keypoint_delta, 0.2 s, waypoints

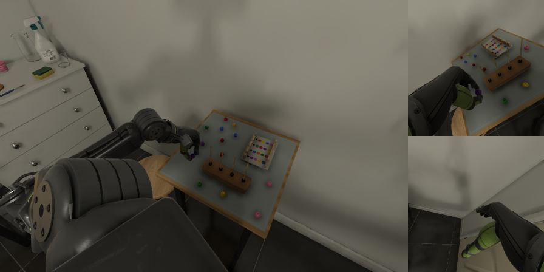R 513 241 -12, 0 100 0, 78 0 62, 96, tips 15 -12 123, 21 106 124, 4 106 125, -13 107 122, -28 104 102. L -39 523 422, 12 99 -9, -59 0 -81, 5, tips 15 -32 124, 16 -60 125, 7 -44 66, -10 -42 58, -22 -41 53. Base. Head 51 46. Camera 636, 0 72 70, 100 0 0

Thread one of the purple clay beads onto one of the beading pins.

R501500501 L547454524504499501497499493t501496499i500504499m500500500r500499500l501500500 B500500500 E499500
